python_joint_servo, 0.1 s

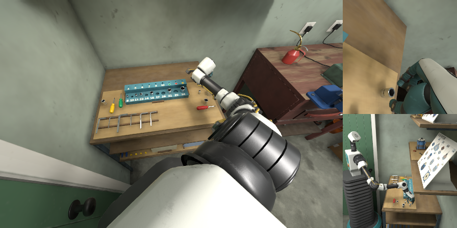R joints 6 52 75 17 -67 40, 383 -685 66, -20 -17 -97, 66 -75 -1, 17, tips 15 24 124, 15 70 126, 6 43 74, -10 40 66, -21 39 60. Torso joints 447. Base. Head -43 55. Camera 43 -55 658, 42 -38 -82, -68 -74 0
arm.servo_j([0.104, 0.915, 1.311, 0.296, -1.166, 0.707])
arm.gripper.move(0.017)
arm.move_thumb(0.015, 0.024, 0.124)
arm.move_index(0.015, 0.070, 0.126)
arm.move_middle(0.006, 0.043, 0.074)
arm.move_ring(-0.010, 0.040, 0.066)
arm.move_little(-0.021, 0.039, 0.060)
torso.move(0.447)
base.move(0.000, 0.000, 0.000)
head.move(-0.745, 0.966)

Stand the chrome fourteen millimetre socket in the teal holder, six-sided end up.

arm.servo_j([0.117, 0.885, 1.279, 0.267, -1.142, 0.699])
arm.move_thumb(0.015, 0.023, 0.124)
arm.move_index(0.015, 0.069, 0.126)
arm.move_middle(0.006, 0.043, 0.075)
head.move(-0.744, 0.964)
